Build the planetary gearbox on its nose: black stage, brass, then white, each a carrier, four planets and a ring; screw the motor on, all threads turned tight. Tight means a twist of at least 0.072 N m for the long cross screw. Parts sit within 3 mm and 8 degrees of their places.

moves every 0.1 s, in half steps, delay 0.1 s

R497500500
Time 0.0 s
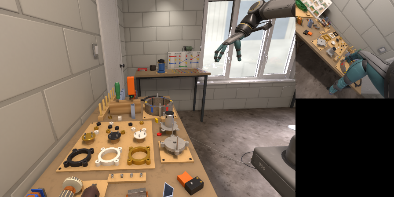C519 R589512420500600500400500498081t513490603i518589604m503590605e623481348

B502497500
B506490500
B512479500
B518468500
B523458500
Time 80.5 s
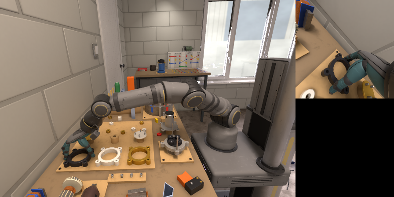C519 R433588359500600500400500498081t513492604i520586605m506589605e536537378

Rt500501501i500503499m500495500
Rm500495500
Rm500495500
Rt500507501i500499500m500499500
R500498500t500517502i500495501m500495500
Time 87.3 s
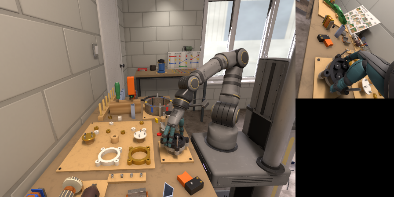C519 R522578368501600498431499428081t513491603i520585606m505586606e602513430

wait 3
Ri500501500
R499498501
R499484501
R499466501t500499500i500501500m500503500
R497438500i500502499
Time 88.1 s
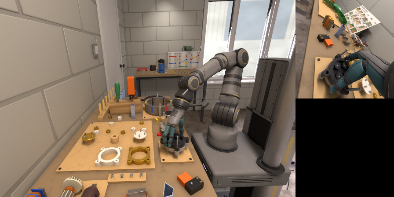C519 R522578368501600498431499428081t513491604i520585606m505586606e602513430

R493416501500502500500i500503499
R474400505501512499500
R452396509501526499500
R419418515501538499500
R393446520500546500500
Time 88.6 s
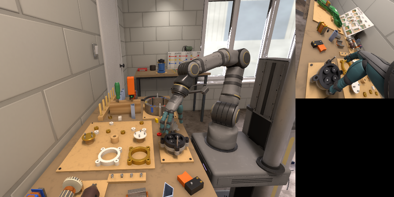C519 R519563369501600498427499432081t513490603i520588605m506589606e603513429

R375480523500548500500
R366504526500550500500
R362518527501552501500
R360524529501552501500
R360526529501552501500
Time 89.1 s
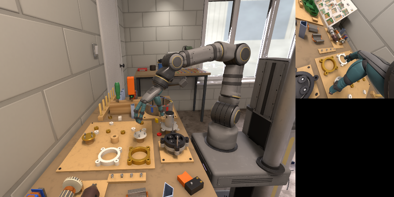C519 R497557372501600498410500457081t513490603i520588605m506589606e592507415

R360526529501552501500
R362526527501552501500
R360526526501552501500
R360526526501552501500e384540422
R362528527501552501500
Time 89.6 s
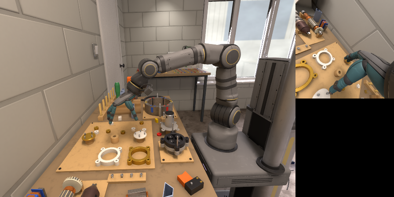C519 R473561377501600499401501487081t513490603i520588605m506589606e572507400

R364526527503550503500
R367524525503548503500
R379522522503544503500
R396524520501540501500
R419536515501532501500
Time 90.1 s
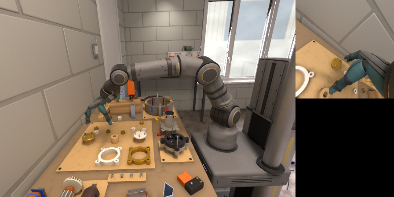C519 R447566381501600500402501520081t513490603i520588605m506589606e548520387

R440546512500526503500
R461550508
R480544505
R491530502500504500500
hold
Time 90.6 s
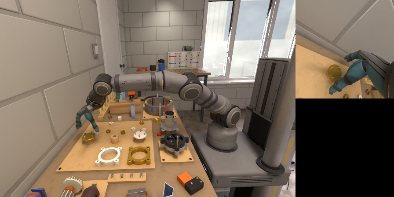C519 R433574384500600500408500539081t513490603i520588605m506589606e536533385

hold
R500502503
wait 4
R501498501
hold
hold
hold
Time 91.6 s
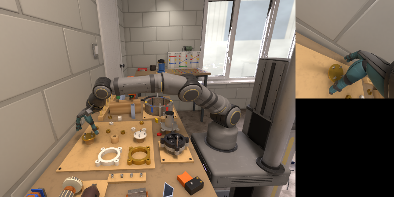C519 R433576384500600500408500540081t513490603i520588605m506589606e536534385

R501508501t500509501i500495501m500495500
R501518501
R501526501500502500500i500496501
R500528503i500500499m500496500
R500528503i500502499m500496500
R500526503i500503498m500496499
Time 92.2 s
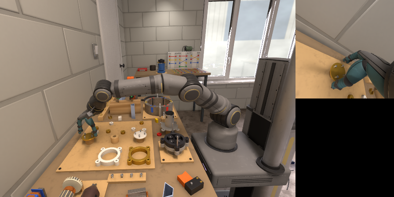C519 R433579384500600500408500540071t513499604i520580607m505584606e536534384

Ri500503498
R500510500i500503498m500499500
R500504500t500503500i500507498m500499500
Rt500509501i500504499m500496500
Rt499500500i500503498m500499500
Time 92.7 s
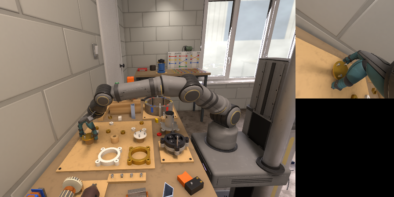C519 R433583384501600500409500541068t513499604i520580607m505580605e536534384

Rt500497500i500501499m500501500
Rt500498500i500502499m500499501
Rt500504500i501503498m500495500
Rt500504500i501503498
Rt500504500i501503498m500495500
